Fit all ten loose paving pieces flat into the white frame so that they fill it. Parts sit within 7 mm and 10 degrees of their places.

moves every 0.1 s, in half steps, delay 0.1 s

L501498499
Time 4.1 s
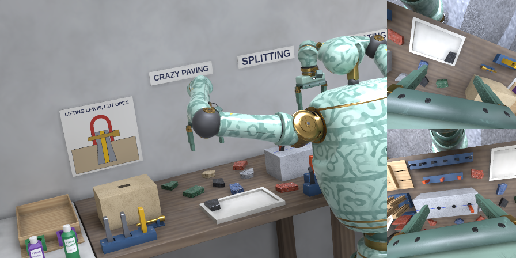C514 R605625768500600499410500457110e676575783 L495637718500600500410500457110e498596648

R501492499 L501492499
R502476496e502480493 L501478499e497502503
R502462496e503464489 L501462499501500501500e496496504
R502458496e503458489 L502458496e497482503
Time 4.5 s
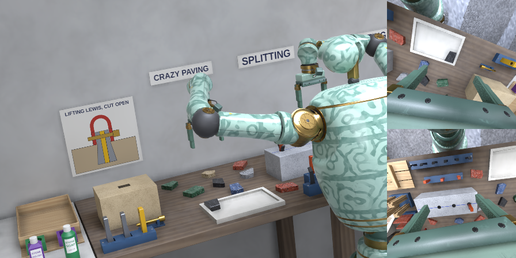C514 R605621768500600499410500457110e676573782 L496634718500600500410500457110e497596648

R501466499e502464490 L501466499e498480504
R500482503e500478494 L500482503499500499500e498492507
R498496504 Le497506506
hold
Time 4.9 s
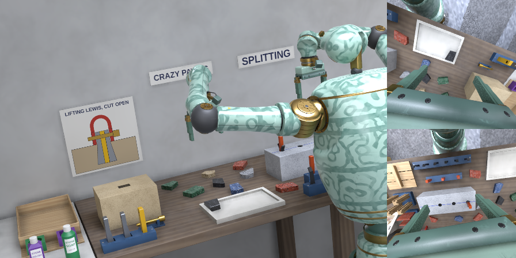C514 R605615767500600499410500457110e676566780 L496628718500600500410500457110e497593649

hold
L501498499
hold
B500501503
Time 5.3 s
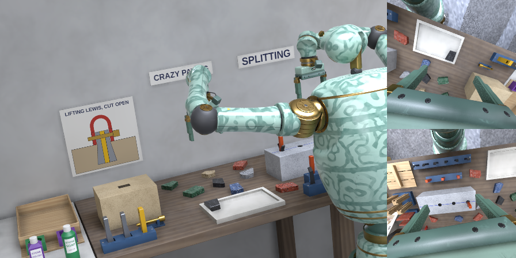C514 R605615768500600499410500457110e676566780 L496628718500600500410500457110e497594650

B500506514
B499514529
B499521544
B499526556
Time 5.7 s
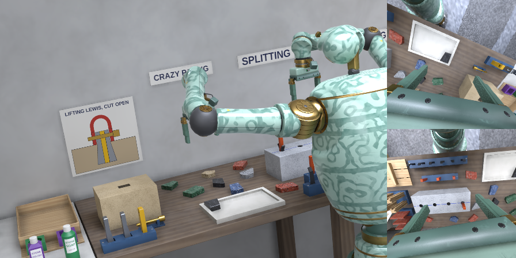C514 R596615764500600499413499451110e669566780 L490628708500600499412500452110e495594642

B498530564
B497531568
B497531568
B498529563
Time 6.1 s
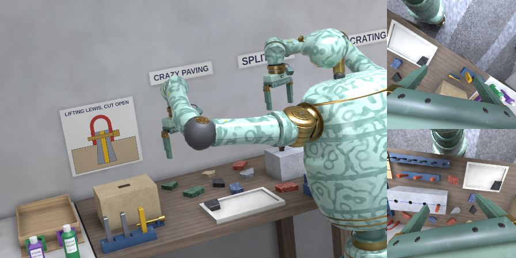C514 R566615747500600499424500435110e637566778 L473628671500600500424500435110e492594610

B499525553
B499519542
B499512526
B500505511
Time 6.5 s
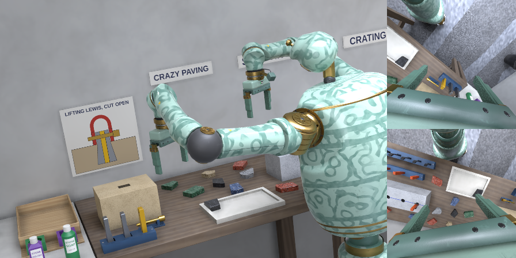C514 R547615730501600500435500424110e609566771 L466628641501600500434501425110e495594581

hold
hold
hold
R500498497
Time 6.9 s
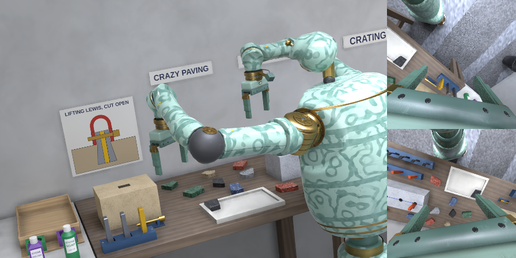C514 R546615730500600499435500424110e606566770 L466628640500600500435500424110e495594578

hold
hold
hold
hold
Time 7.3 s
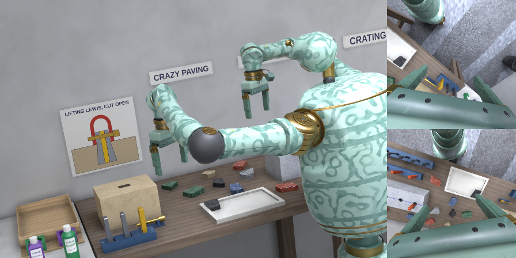C514 R546615730500600500435500424110e606566770 L466628640500600500435500424110e495594578

hold
R504506502500512500488
R507514505501526501500
R511526506501544501500
R514536509500562500500
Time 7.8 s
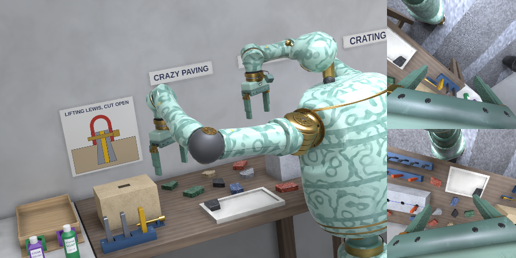C514 R547617730500600500428500430098e607566771 L466628640500600500435500424110e495594578

R516542512500574500500
R519544512500578500500
R519544512499580501500
R519546512499582501500
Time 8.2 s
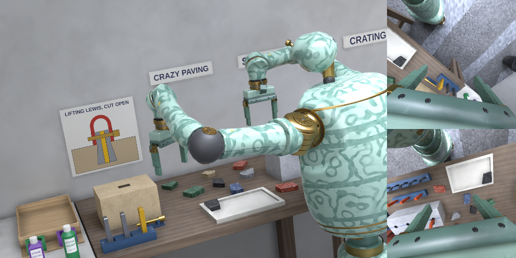C514 R550626733500600500403500476098e609572775 L466628640500600500435500424110e495594578

R519546512500582500500
R518546511500580500500
R518548511500580500500
R519548512500580500500
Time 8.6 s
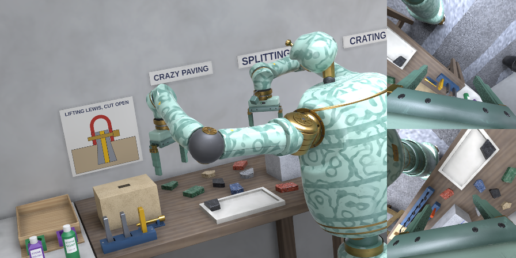C514 R554636735500600500407500537098e612580780 L466628640500600500435500424110e495594578

R519546512500580500500
R519548512500580500500
R519550512500580500500
R519548512501580501500
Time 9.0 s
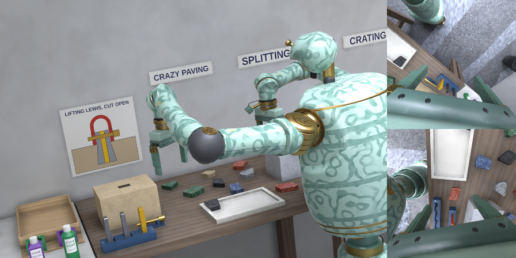C514 R558647738500600500446500584098e615588784 L466628640500600500435500424110e495594578

R518550511501580501500
R518550511500580500500
R519550512500580500500
R519552512500580500500
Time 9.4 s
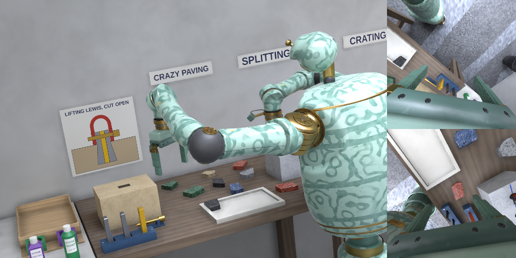C514 R561658741500600500504500600098e618597786 L466628640500600500435500424110e495594578

R519552512500580500500
R518552514501580501500
R519552512501580501500
R518552511500578500500
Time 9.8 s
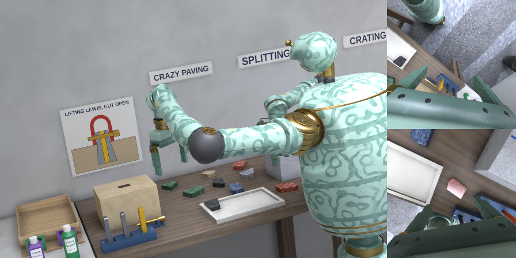C514 R565670744500600500561500579098e623608788 L466628640500600500435500424110e495594578

R517552509500570500500
R514550509500556500500
R508538506501534501500
R504526502501516501500
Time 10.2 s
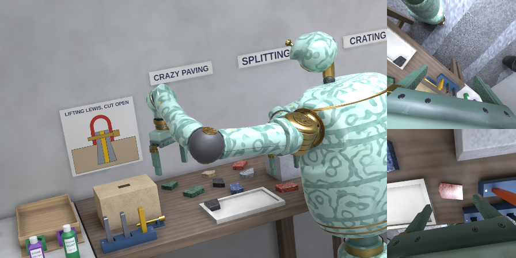C514 R569682746500600500592500538098e628618788 L466628640500600500435500424110e495594578

R501512499
hold
R500500500
hold
hold
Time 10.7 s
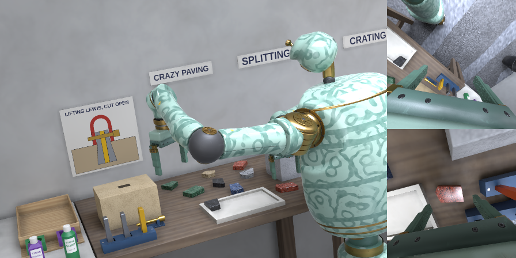C514 R569686747500600500595500531098e628620788 L466628640500600500435500424110e495594578

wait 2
R499518496500500500494
R495538491
R496546493
R500544497500500500493
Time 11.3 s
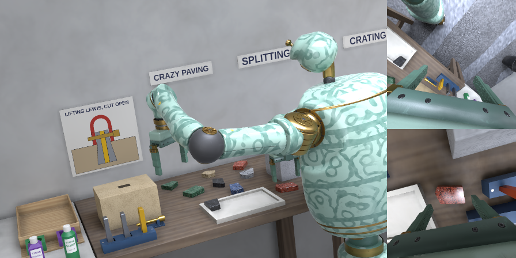C514 R568690746500600500595500531092e627623787 L466628640500600500435500424110e495594578

R503534500
R500522500
R500512500
hold
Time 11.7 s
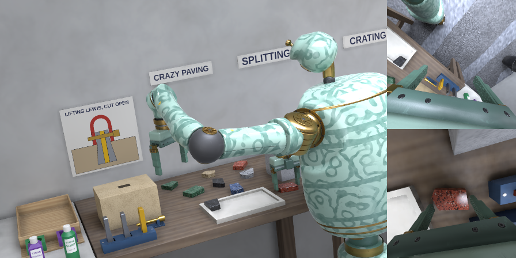C514 R568698745500600500595500531085e627627786 L466628640500600500435500424110e495594578

hold
R501498499
hold
hold
R500498500500500500460
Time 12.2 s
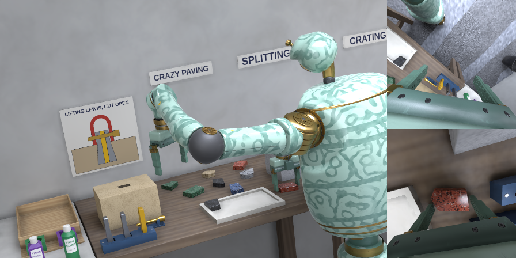C514 R568698745500600500595500531085e627627786 L466628640500600500435500424110e495594578

R500498500500500500460
R500500500500500500490
R501500499500500500490
R501500499500500500490
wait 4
R500490500
R500482500
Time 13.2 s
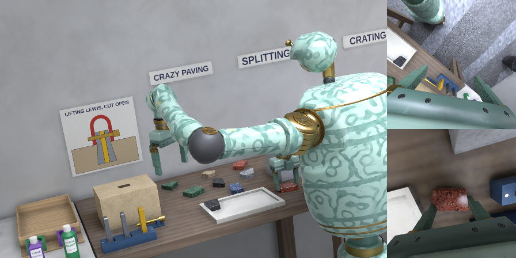C514 R568698745500600500595500531073e627627786 L466628640500600500435500424110e495594578

R496476498500498500500
R489474497500492500500
R467464490500476500500
R444458483500458500500
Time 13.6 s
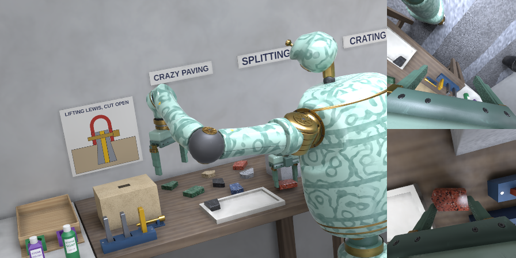C514 R567694745500600500594500534073e626625786 L466628640500600500435500424110e495594578

R422462476500442500500
R407470471501430501500
R400474469501424501500
R401480468500424500500
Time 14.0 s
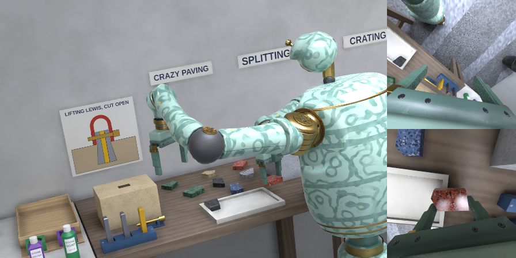C514 R551686740500600500572500570073e609619782 L466628640500600500435500424110e495594578

R400484469499422501500
R400490469500424503500
R401496471501424501500
R404500471500426500500
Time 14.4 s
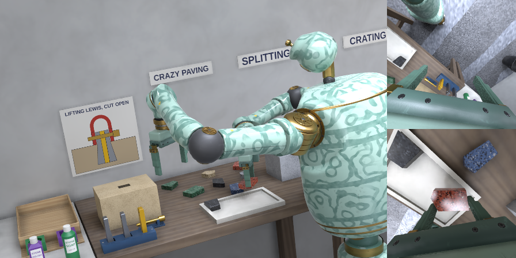C514 R529683733500600500521500598073e589613771 L466628640500600500435500424110e495594578

R415508474500436503500
R436518480500450503500
R462520488501470501500
R483516496501486501500
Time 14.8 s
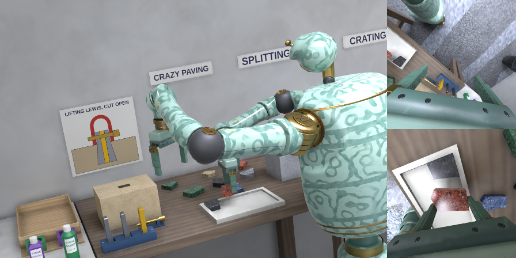C514 R511685727500600500473500596073e575613756 L466628640500600500435500424110e495594578

R494510500
hold
hold
hold
